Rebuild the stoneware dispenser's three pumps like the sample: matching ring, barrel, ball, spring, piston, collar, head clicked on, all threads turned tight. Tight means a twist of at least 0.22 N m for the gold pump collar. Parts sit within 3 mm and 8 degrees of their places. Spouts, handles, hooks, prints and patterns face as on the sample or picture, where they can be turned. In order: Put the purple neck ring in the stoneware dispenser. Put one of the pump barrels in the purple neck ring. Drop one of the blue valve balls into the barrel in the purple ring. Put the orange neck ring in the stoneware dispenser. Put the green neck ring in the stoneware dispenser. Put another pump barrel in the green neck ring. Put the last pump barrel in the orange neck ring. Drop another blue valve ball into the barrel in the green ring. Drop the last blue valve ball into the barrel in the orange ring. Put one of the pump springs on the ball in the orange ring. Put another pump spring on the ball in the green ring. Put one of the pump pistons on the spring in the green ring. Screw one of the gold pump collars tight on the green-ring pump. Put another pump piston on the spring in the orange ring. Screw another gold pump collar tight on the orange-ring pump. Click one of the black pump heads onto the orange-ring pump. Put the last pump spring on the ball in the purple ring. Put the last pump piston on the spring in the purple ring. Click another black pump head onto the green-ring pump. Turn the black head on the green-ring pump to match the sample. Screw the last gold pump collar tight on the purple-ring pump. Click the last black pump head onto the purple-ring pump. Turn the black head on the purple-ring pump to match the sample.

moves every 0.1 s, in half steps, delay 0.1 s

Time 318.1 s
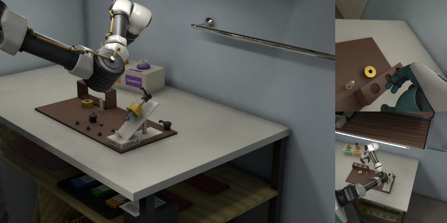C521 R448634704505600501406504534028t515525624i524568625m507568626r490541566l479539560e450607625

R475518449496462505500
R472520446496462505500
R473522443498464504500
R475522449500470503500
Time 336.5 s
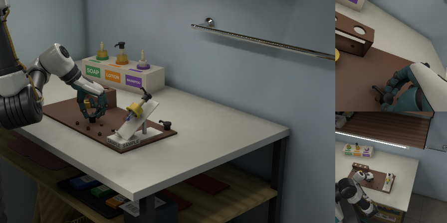C521 R436655666501600500596500529018t515527624i524560625m506562625r490540566l478539559e403618579

R526444538500486500500t501512497m500494498r500500497l501501497
R539432556500474500500
R545428564500466500500r500500497
R545428564498460501500r500500497l500500498
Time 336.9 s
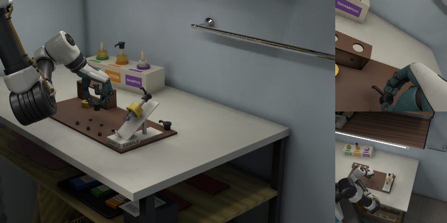C521 R441645672500600500593500538017t515528624i524559625m506561625r490540561l479540555e413615584

R542436561500458500500
R541440559500458500500
R540444557500458500500t501514496i498493498m499493497r500501498l500501498
R540448557500460500500t502516496i498492498m499492497
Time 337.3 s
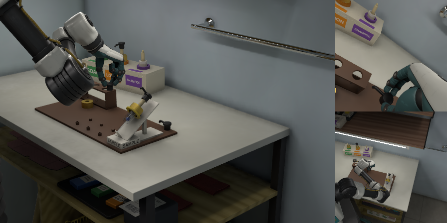C521 R449634683500600500581500559017t515528624i524559625m507561625r490540559l479540553e435602590

R540452557503460500500t502518495i498491497m499491496
R541454559503460500500r499501499l500501499
R545454564502458499500
R547456567500458500500i498491497r499501499
